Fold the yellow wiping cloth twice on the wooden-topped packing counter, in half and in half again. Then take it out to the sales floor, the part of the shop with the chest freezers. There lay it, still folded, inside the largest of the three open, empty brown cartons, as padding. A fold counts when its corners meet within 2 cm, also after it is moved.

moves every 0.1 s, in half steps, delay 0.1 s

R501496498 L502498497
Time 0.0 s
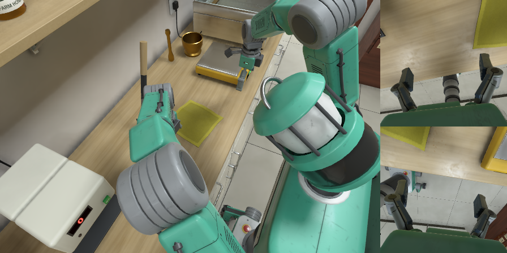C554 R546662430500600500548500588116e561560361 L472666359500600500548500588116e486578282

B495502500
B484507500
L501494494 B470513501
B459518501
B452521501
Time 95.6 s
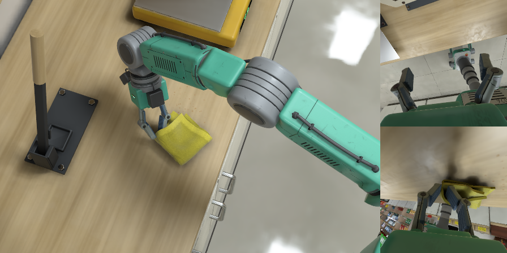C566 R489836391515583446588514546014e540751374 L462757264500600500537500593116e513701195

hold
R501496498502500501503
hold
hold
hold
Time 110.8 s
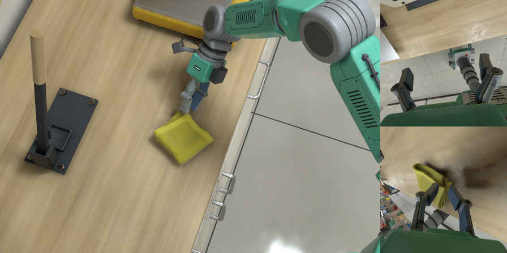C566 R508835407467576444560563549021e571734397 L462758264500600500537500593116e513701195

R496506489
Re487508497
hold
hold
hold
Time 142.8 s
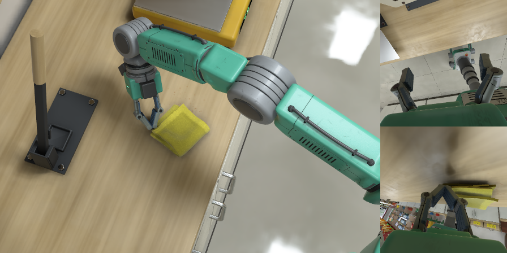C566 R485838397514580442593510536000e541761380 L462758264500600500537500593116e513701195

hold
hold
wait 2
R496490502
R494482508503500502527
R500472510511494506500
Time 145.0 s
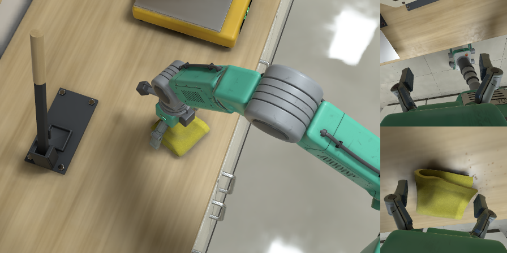C566 R499842397500600500568500574116e545727357 L462758263500600500537500593116e513701195

hold
R501496498500500500490
hold
R500498500
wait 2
R501496498
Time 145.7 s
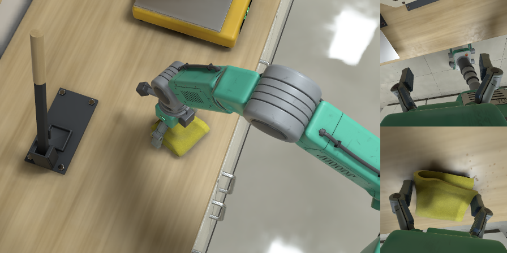C566 R499842397500600500568500574106e544727357 L462758263500600500537500593116e513701195

R501496498500500500492
hold
hold
R500496500500500500490
R500496500500500500490
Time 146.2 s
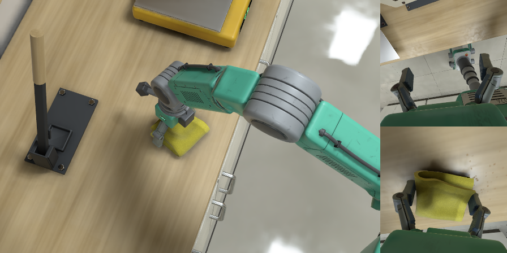C566 R499842397500600500568500574094e544727357 L462758263500600500537500593116e513701195

hold
R501498498
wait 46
R503498500500500500497
hold
R501496498
hold
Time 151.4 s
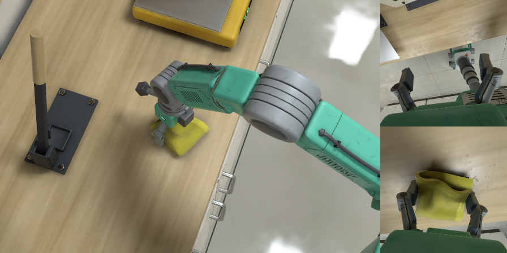C566 R499842397500600500568500574087e544728357 L462758263500600500537500593116e513701195

hold
hold
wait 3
R503496500502500501508
R503494500502500501519
R503492500500500500500
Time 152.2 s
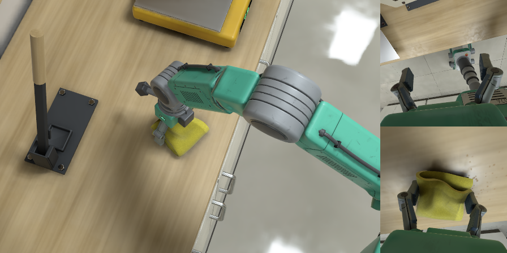C566 R499842397499600501568500574085e544727357 L462758263500600500537500593116e513701195

R503492500500500500520
R502490501
R502486501
R502470501498496499500
R502454501498488499497
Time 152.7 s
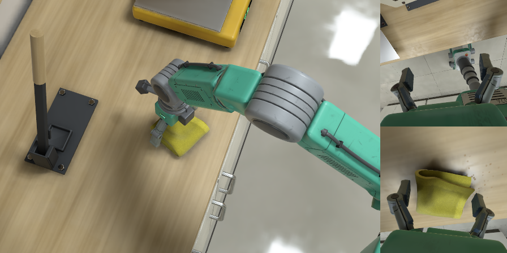C566 R499840398500600500567500574110e545726356 L462758263500600500537500593116e513701195

R502450507497476500500
R503458510494464501488
R503472512493450499500
R504486511493440499482e514506537
R503490512493436499500
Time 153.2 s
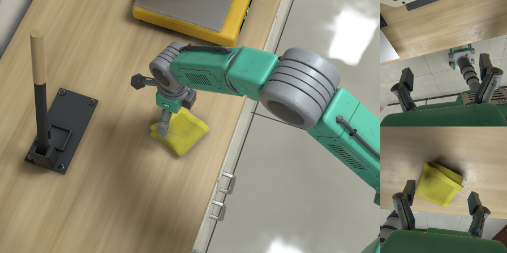C566 R499830400501600496540503592095e551721361 L462758263500600500537500593116e513701195

R503490512493434499491
R504492514492434501500
R504494514492434501490
R504492514493434499500
R504492514493434499491
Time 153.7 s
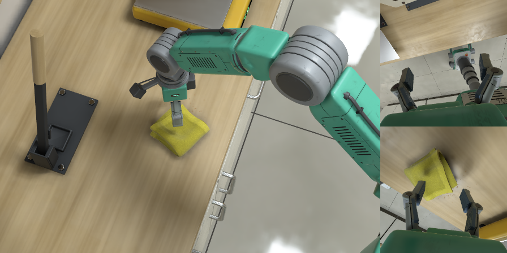C566 R500829404505599491480510597070e555723372 L462758264500600500537500593116e513701195

R503492512493434499500
R503492512493436499495
R504492511493446499500
R505494507494460501500
R503496502497480500500
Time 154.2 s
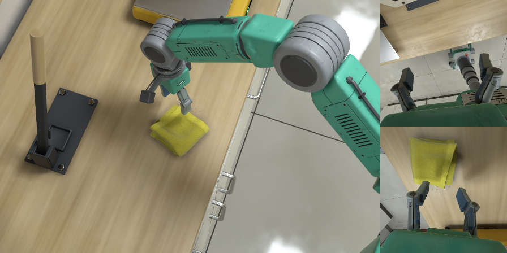C566 R500828408512599488432517571056e558728380 L462758264500600500537500593116e513701195

R501496498500494500500
hold
hold
R492496484503500502485
R482498471506500505460
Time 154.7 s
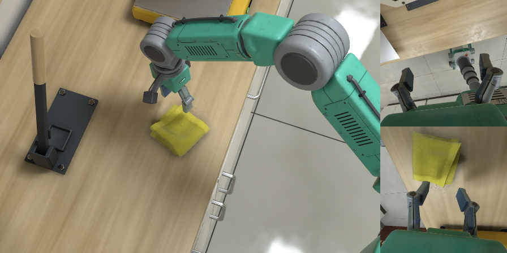C566 R500828408512599489428517567056e558728381 L462758264500600500537500593116e513701195

R474502456508500509460
R471504449510500510460
R474508456508500509460
R481512467507500508466
R492516481
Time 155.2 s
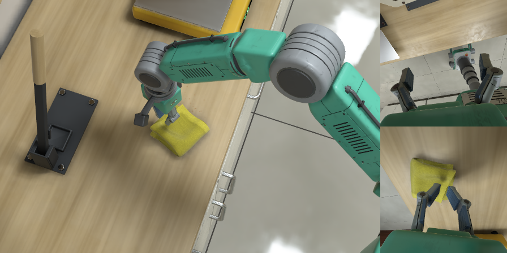C566 R493830397505600496426507567012e555725374 L462758263500600500537500593116e513701195

R497518490
R499520494
R497518495
R494508495
R492502494
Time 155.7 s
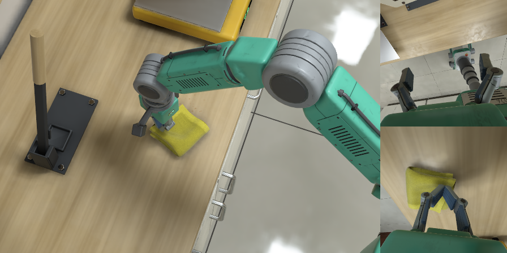C566 R492836395504600497426505567000e552727373 L462758264500600500537500593116e513701195

R493498492
R493498492
R492498494
R494498495
hold
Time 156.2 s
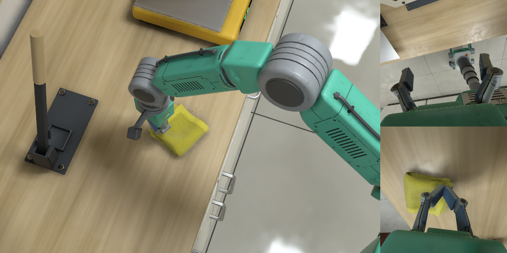C566 R489836394504600497426505567000e551729372 L462758263500600500537500593116e513701195

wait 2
R501496498
R498496499
R495498496
R494498498
R494498498
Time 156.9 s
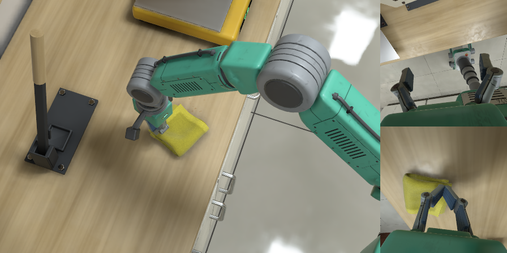C566 R488836393504600497426505567000e550730372 L462758264500600500537500593116e513701195

R495498496
R495500496
R497498498
hold
hold
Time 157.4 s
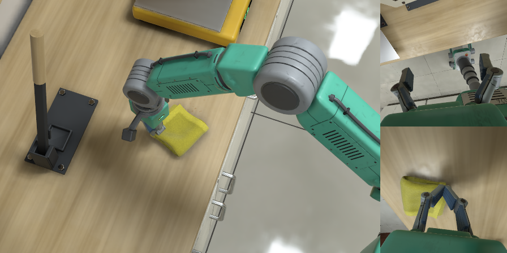C566 R487837393504600497426505567000e549731371 L462758263500600500537500593116e513701195

R497492498
R495484496500500500510
R496474499500500500508
R500468503500500500528
R518464516498500499500
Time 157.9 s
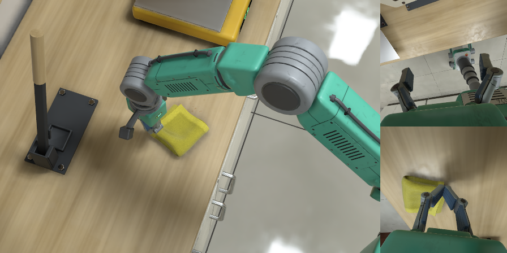C566 R485833393504600497426505567000e549730371 L462758263500600500537500593116e513701195

R535464533495500496540
R551474548492500491539e522498530
R559488554490500490540
R553494549492500491540
R540496537493500492520
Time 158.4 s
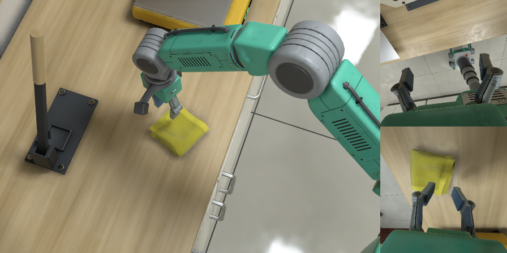C566 R496827404510599491427514567046e555727377 L462758263500600500537500593116e513701195

R522496517
hold
R502496497
hold
hold
hold
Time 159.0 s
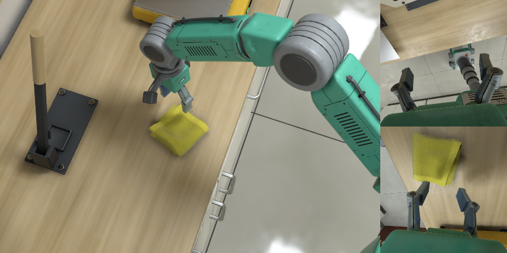C566 R500827408512599489427517567056e558728381 L462758264500600500537500593116e513701195

R501502498498512499495
R501508498498526499486
R503514502497542498500
R503518502497550498486
R504516501497544498500
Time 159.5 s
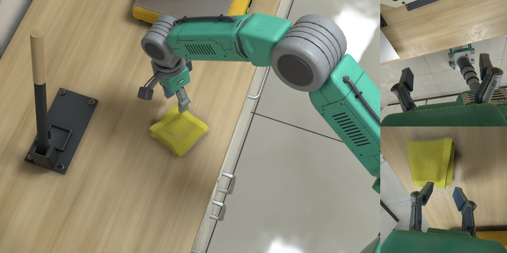C566 R500830409511598484445519581039e557730382 L462758264500600500537500593116e513701195

R503510500498534499500
R503504500498518499500
R503500500500506500500
R501496498
hold
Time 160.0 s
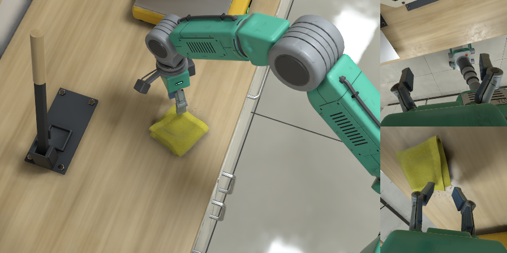C566 R501833409508598481463521590038e557732383 L462758264500600500537500593116e513701195

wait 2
R502506497
R502526494
R503538492
R504534495
R502522497
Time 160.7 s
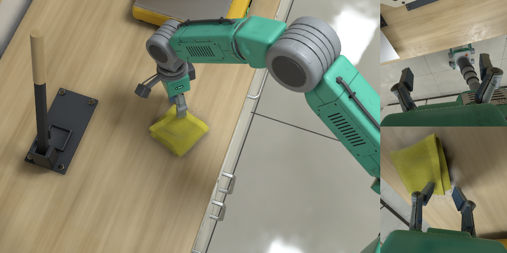C566 R501838409508598481463521590038e555734383 L462758264500600500537500593116e513701195

R502512497
hold
R502506497
hold
hold
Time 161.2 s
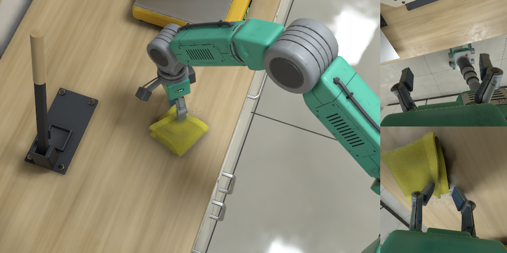C566 R501840409508598481463521590038e555736384 L462757263500600500537500593116e512701195

hold
R504504495500498500490
R503504492
R506502489500500500480
R507502488
R506500489500500500475
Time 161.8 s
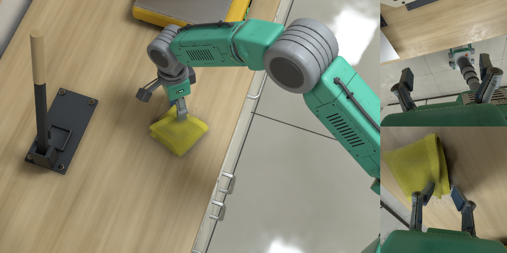C566 R501841408508598481462521590034e555735383 L462758264500600500537500593116e512701195

R505502491
R505502491500500500494
R506502489500500500494
R507502491
R506502492
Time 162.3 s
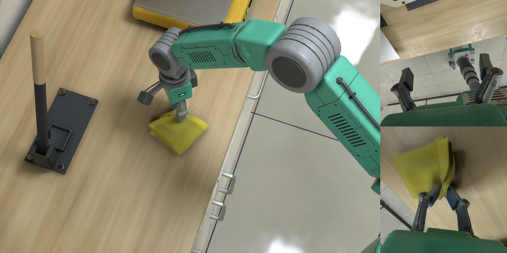C566 R502840406508598481462521590008e555733383 L462758263500600500537500593116e512701195

R505502494
R505502494
hold
hold
hold
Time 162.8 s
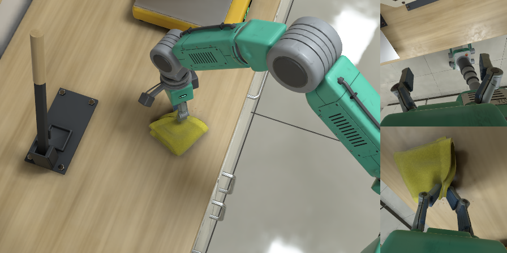C566 R502840405508598481462521590008e556732382 L462758264500600500537500593116e512701195

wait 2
R500494500492500497500
R500488503485500493500
R498486506477500490500
R498482509472502488500
R498484509469502488500
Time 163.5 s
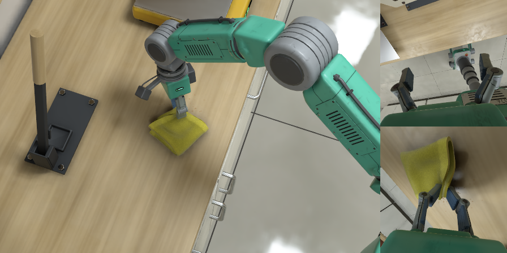C566 R502838406513594469464534587008e555737386 L462758264500600500537500593116e513701195

R499488507469500488500
R499492504475500490500
R499492502482500494500
R500494500490500497500
hold
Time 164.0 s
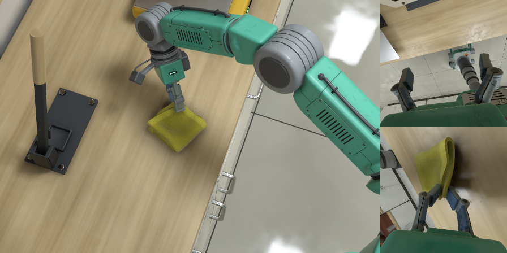C566 R501836408521583449468555577008e553752392 L462758264500600500537500593116e513701195

R502496497
hold
hold
R502498501
R499500504500500500505
R498500506
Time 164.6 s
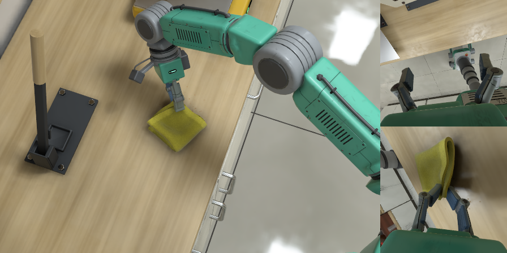C566 R501836409521583449468556577008e553754392 L462757264500600500537500593116e513701195

R498498506498500499517
R499496504
R499492504502500501523
R498482509506500502500
R495474516510498503507
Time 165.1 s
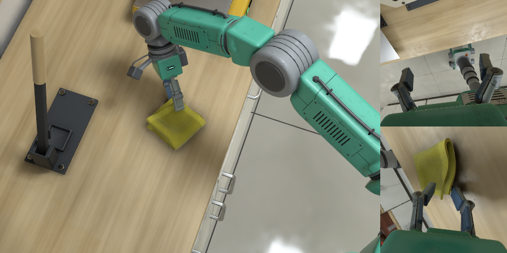C566 R500836411521583449468556577034e552757392 L462758264500600500537500593116e513701195

R494468518515494507500
R495464516520488511506
R499470504524476514500
R505478491525466517505
R507480485525460517500
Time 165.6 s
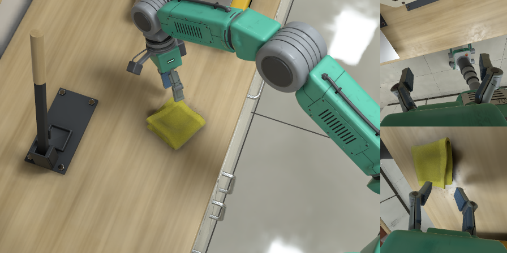C566 R498829415518592466453539580051e553748390 L462757264500600500537500593116e513701195

R508482486525460517503
R507484488520466513500
R505486491515476510500
R502492494509488505500
hold
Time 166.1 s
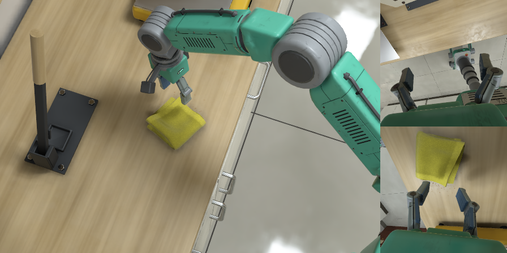C566 R500826412513598488428518567056e558731384 L462757264500600500537500593116e513701195

hold
R501496498500500500500
R502496497500498500496
R502498491502490504500
R500502487504480508487
R501506483505468509500
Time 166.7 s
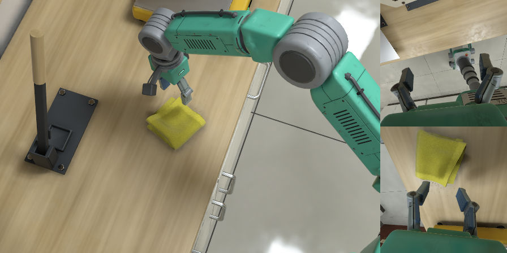C566 R500826412512599489425517564053e558730383 L462758264500600500537500593116e513701195

R500508477506460512491
R500510474507456513500
R501510476507456513495
R501510480507462511500
R501514483505470509500
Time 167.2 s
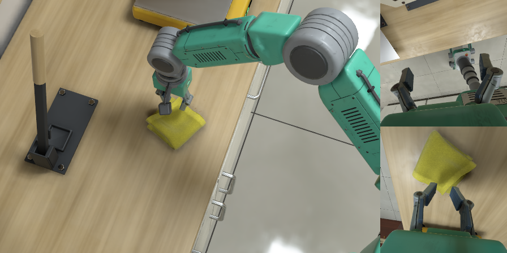C566 R499830407504600497406505534028e562725383 L462758264500600500537500593116e513701195

R502518488503482505500
R501518496
R501520498
R501520498
R501516498
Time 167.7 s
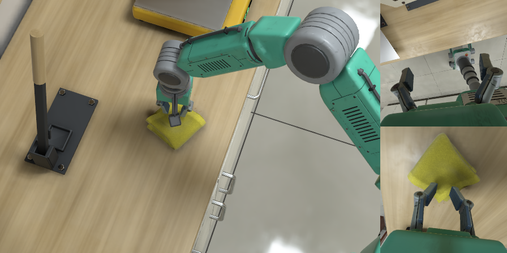C566 R499835405500600500402500520028e562726383 L462758264500600500537500593116e513701195

R501508498
R502504497
hold
hold
R501498498
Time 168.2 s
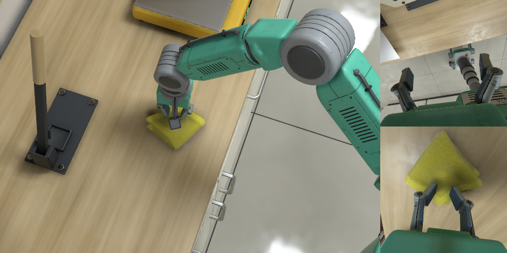C566 R499838405500600500402500520028e561728384 L462758264500600500537500593116e513701195

R501498498500502500500
R502498497500508500500
R507500495500516500500
R511498493500526500500
R513498493500534500500
R513498493500538500500
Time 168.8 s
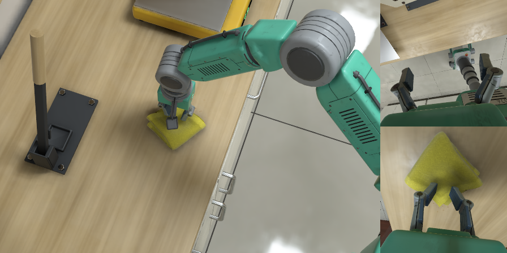C566 R500838404500600500406500534028e560727382 L462758264500600500537500593116e513701195

R513500493500538500500
R512500492500536500500
R512500492498536499500
R511498493498530499500
R509498495500524500500
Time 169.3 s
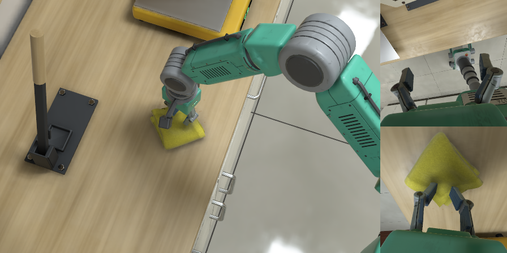C566 R503838403500600500422500563028e559724379 L462758264500600500537500593116e513701195

hold
hold
hold
R505500497498510499500
R509500495498518499500
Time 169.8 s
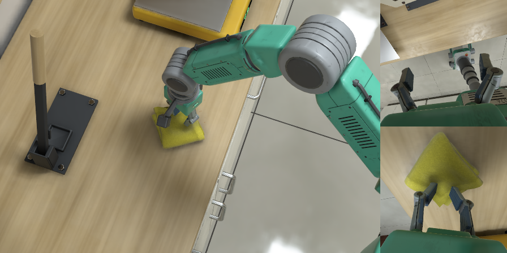C566 R504838403499600500428500570028e559723377 L462758264500600500537500593116e513701195

R515498491501526498500
R517498491501534498500
R517498491500538500500
R517500491500538500500
R517500491501538498500
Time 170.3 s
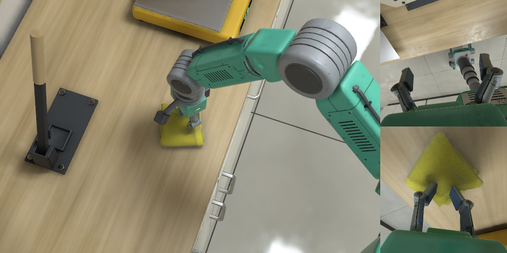C566 R507838401500600500450500587028e558721374 L462758263500600500537500593116e513701195

R516498490501538498500
R516498490500536500500
R519500489498536499500
R520498491498538499500e487498477
R522498489500538500500e487498477
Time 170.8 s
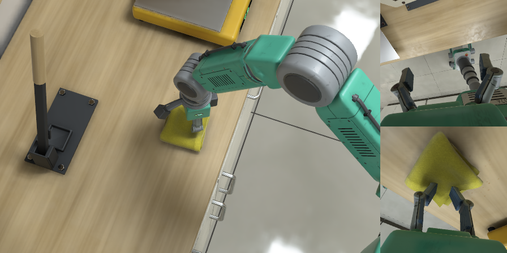C566 R511838399500600500482500598028e557719369 L462758264500600500537500593116e513701195

R523498487500536500500
R527500486501536498500
R534500483501534498500
R539498480500530500500
R543498478498528499500
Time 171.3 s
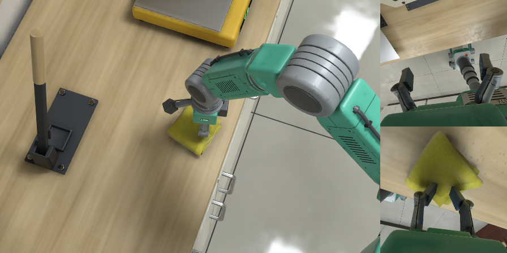C566 R518838396500600501514499599028e557716363 L462758263500600500537500593116e513701195

R543498478498528499500
R543498478500528500500
R542500480500528500500
R535498482500524500500
R527498486498518499500
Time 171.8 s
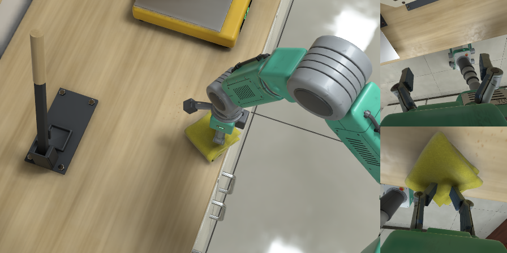C566 R528838391500600500539500592028e560712360 L462758263500600500537500593116e512701195

R516498492
hold
hold
hold
R501488498500502500500
R501474498499502502500
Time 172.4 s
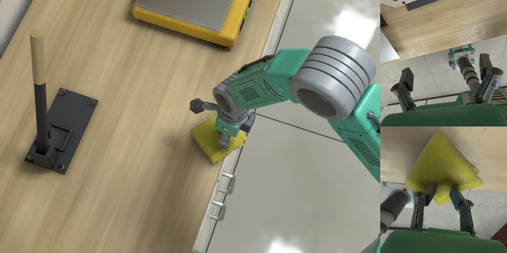C566 R531838390500600499544500590028e561710359 L462758263500600500537500593116e512701195

R503458500499502504500
R506450499497504508503
R512454497490510515500
R521466496484514523508
R528478500479518529500
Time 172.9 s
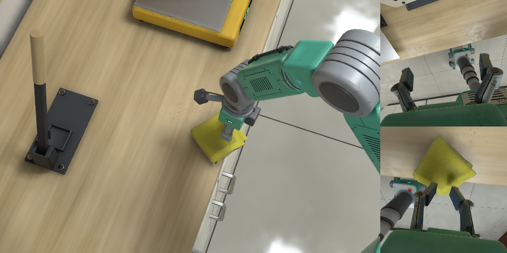C566 R532829390494600496547506588028e570704360 L462758263500600500537500593116e512701195

R534486499477522533505
R535488497477524535500
R534490496476522537505
R534492496476522537500
R531498496475522534503e623554570
